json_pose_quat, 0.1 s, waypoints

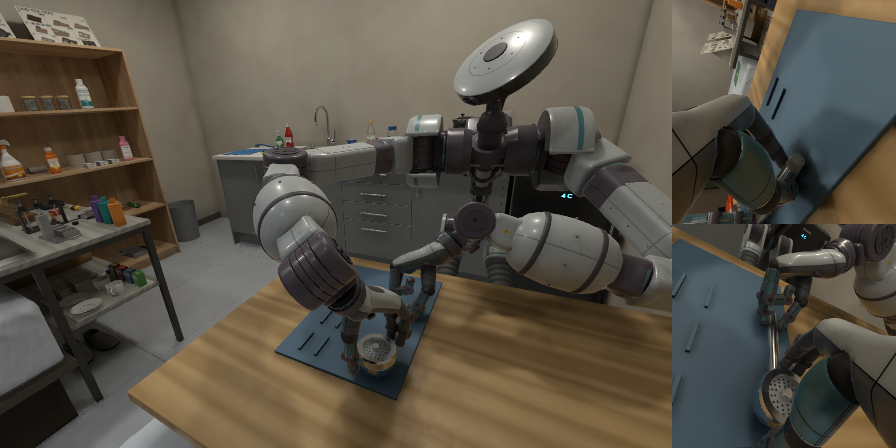R 738 -194 54, 1 2 -100, -85 52 0, 88, tips 21 3 153, 34 112 154, 9 112 154. L 577 -168 30, 58 -9 -81, 16 99 1, 6, tips 22 -39 153, 24 -75 155, 9 -56 79. Camera 1176 -66 485, -86 -37 -36, -37 93 -7
{"right": {"position": [0.738, -0.194, 0.054], "rotation": [0.010, -0.489, 0.872, 0.008], "gripper": 0.088, "thumb": [0.021, 0.003, 0.153], "index": [0.034, 0.112, 0.154], "middle": [0.009, 0.112, 0.154]}, "left": {"position": [0.577, -0.168, 0.030], "rotation": [0.308, 0.079, 0.948, -0.021], "gripper": 0.006, "thumb": [0.022, -0.039, 0.153], "index": [0.024, -0.075, 0.155], "middle": [0.009, -0.056, 0.079]}}

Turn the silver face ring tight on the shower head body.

{"right": {"position": [0.738, -0.193, 0.055], "rotation": [0.002, -0.601, 0.799, 0.002], "middle": [0.010, 0.113, 0.154]}, "left": {"rotation": [0.308, 0.081, 0.948, -0.022], "gripper": 0.000, "thumb": [0.023, -0.053, 0.149], "index": [0.026, -0.062, 0.151], "middle": [0.009, -0.056, 0.078]}}
